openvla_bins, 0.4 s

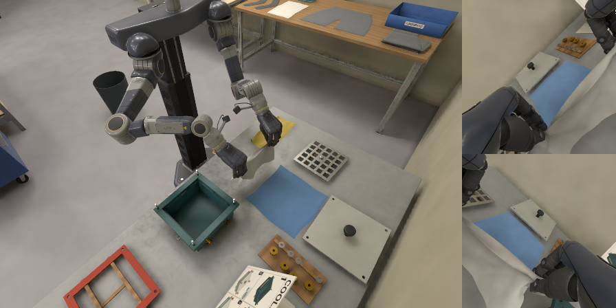R 35 65 944, 17 69 70, 83 29 -48, 0, tips 15 42 126, 24 52 126, 4 52 127, -12 47 122, -27 49 109. L 162 -46 1028, 13 73 67, -54 -52 66, 0, tips 9 -41 124, 18 -50 125, 4 -55 127, -12 -47 122, -28 -49 109. Base. Camera 916, -5 -65 -76

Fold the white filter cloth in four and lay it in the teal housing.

128 138 144 126 130 128 0 128 128 128 128 128 128 128 128 128 128 128 128 128 128 128 126 140 142 126 129 128 0 128 128 128 128 128 128 128 128 128 128 128 128 128 128 128 128 128 128
